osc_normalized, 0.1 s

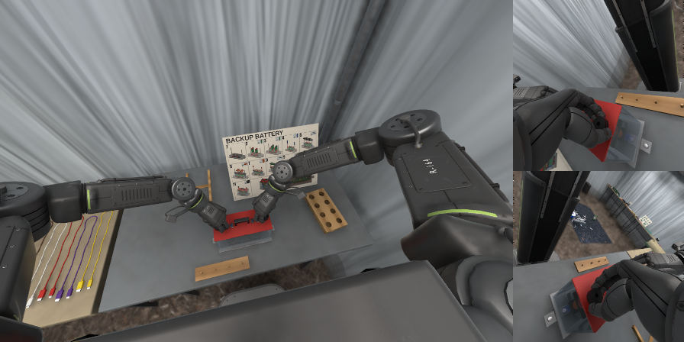R 374 -93 144, 1 -1 -100, -52 85 -1, 17, tips 9 24 104, 19 54 105, 4 53 104, -8 34 50, -18 33 45. L 370 79 142, 1 1 -100, 56 83 1, 18, tips 16 -25 104, 20 -55 105, 5 -56 105, -8 -34 50, -17 -34 45. Base. Camera 127 -12 753, 59 -12 -80, -19 -98 0

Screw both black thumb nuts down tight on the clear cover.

[0.004, -0.001, -0.002, -0.009, -0.012, -0.196, 0.95, 0.000, 0.000, 0.000, 0.000, 0.000, 0.000, 0.000, 0.000, 0.000, 0.000, 0.000, 0.000, 0.000, 0.000, 0.000, -0.004, 0.003, 0.001, 0.005, 0.003, -0.190, 0.93, 0.000, 0.000, 0.000, 0.000, 0.000, 0.000, 0.000, 0.000, 0.000, 0.000, 0.000, 0.000, 0.000, 0.000, 0.000, 0.000, 0.000, 0.000]
